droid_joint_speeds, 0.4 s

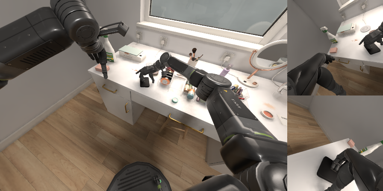R joints 87 33 -81 47 122 -60 -73, 676 -214 23, 11 11 -99, 32 94 14, 54, tips 15 -21 118, 21 47 121, 5 48 119, -12 48 116, -28 113 96. L joints 107 19 -73 94 62 -98 69, 558 19 250, 0 0 -100, -100 0 0, 96, tips 15 12 123, 21 -106 124, 4 -106 125, -13 -107 122, -28 -104 102. Torso joints 180. Camera 158 -26 507, 60 -22 -76, -29 -96 5

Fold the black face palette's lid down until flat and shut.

[0.08, 0.19, -0.08, 0.39, -0.14, 0.27, 0.59, 0.00, 0.000, 0.019, 0.009, -0.006, 0.181, -0.011, -0.002, 0.150, 0.011, 0.000, 0.144, 0.013, 0.000, -0.016, 0.011, 0.00, 0.00, 0.00, 0.01, 0.00, 0.00, 0.01, 0.00, 0.000, 0.000, 0.000, 0.000, 0.000, 0.000, 0.000, 0.000, 0.000, 0.000, 0.000, 0.000, 0.000, 0.000, 0.000, 0.000]
